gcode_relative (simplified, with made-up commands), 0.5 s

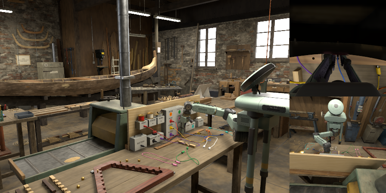R 788 -57 57, 23 0 -97, 2 -100 0, 13. Base. Camera -392 1554 698, 71 -68 -16, -70 -72 -2

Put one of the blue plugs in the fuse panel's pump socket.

G91 G1 X11.5 Y-1.2 Z-0.9 A0.2 B-1.4 C0.2 S7.3
